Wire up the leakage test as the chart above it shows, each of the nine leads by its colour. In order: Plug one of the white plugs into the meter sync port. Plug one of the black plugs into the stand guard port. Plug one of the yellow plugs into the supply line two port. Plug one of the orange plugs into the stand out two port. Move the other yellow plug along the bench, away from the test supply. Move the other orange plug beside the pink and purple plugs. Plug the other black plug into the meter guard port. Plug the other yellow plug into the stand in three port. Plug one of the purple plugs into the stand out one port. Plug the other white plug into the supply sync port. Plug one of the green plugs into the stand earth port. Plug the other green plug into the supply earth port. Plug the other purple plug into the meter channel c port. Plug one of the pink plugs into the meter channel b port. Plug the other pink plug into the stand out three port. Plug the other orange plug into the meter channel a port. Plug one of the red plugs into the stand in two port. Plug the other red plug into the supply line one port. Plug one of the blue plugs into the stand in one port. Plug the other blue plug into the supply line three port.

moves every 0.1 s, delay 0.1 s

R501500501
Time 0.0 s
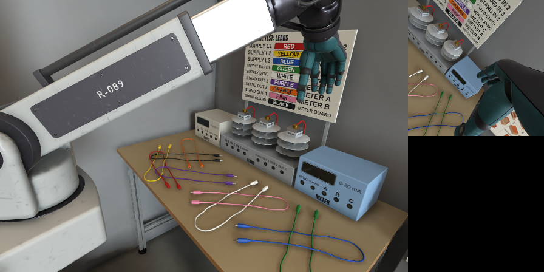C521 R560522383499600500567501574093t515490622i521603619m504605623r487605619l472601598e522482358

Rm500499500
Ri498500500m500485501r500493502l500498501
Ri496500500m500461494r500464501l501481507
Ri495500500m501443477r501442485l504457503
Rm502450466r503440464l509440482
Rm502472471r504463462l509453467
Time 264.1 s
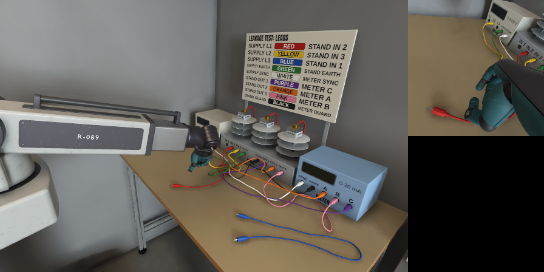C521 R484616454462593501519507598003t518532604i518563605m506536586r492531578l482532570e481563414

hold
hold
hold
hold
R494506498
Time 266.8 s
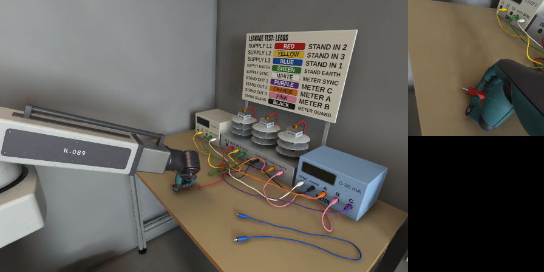C521 R471636449462593502522507597000t518536603i519559602m506534581r492530574l483530565e467579409

R500501501t500511494i502490495m500499496r500499496l501500497
R501492503t501517490i503485491m500499496r500499496l501500498
R502482505t502518489i504484490m500499496r500499496l500500498
R505479507500504500500t501515491i502487492m500499496r500499496l500500498
R506482508500508500500t501510494i502492496m500499496r500499496l500500498
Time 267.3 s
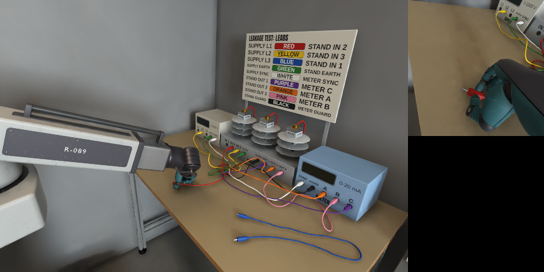C521 R471631450462593502522507597000t518536604i519558603m507532574r492528568l483530560e467574410

R506484508499515500500t501509495i501493497m500500496r500500496l500501498
R505484509499521500500
R505485510499525500500t501511494i500491495
R505486512499526500500t502512492i502489493r499501498
R505487514499527501500t502514491i503488492
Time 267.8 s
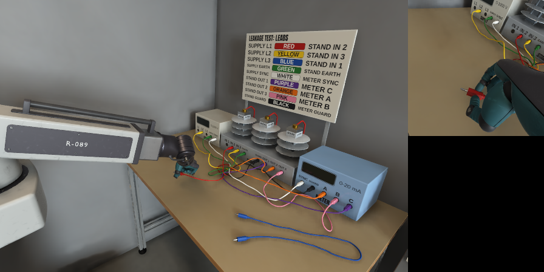C521 R474623456465593513554509583000t518536604i519559604m507532570r492528565l483531557e459566411

R503489516499527501500t502516490i503486491
R502491516499527501500t502518489i503485490
R501492517499527501500t502519487i504484488
R501494517499526501500
R500496517499526501500
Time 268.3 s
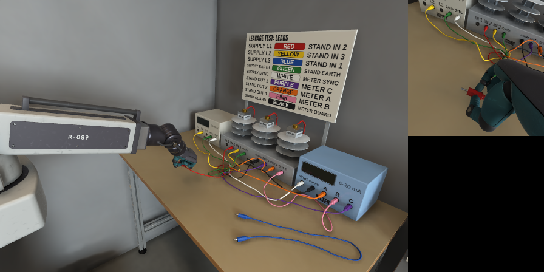C521 R475617464473592527587513547000t518536604i519558603m507532570r492529564l483531557e448561420

R499498517499527501500i504484489
R499499517499527501500
R500500516499527501500
R502500515499527502500
R505500512500527502500
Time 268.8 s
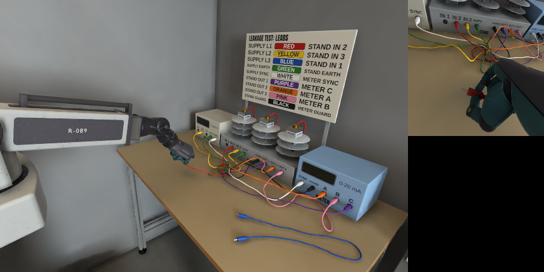C521 R476616473486593535599515499000t517537604i519558603m507532570r492529564l483531557e439560435

R508501508500527502500
R510501502500528502500
R512501498500527502500
R513501494500527502500
R513501491500527502500
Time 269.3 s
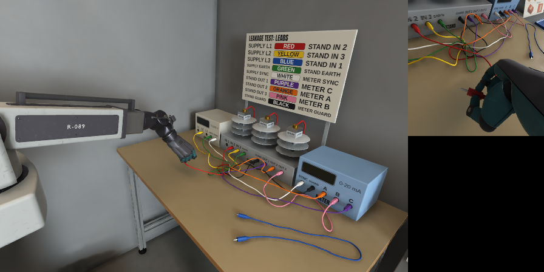C521 R481616475502592539586518452000t517537604i519558603m507532570r492529564l483531557e441560447

R513501490500525502500
R513501489500523502500
R514501489500517502500
R513501491500511501500t502516490i502488493r500500498l501500500
R508501495t502513492i502490495
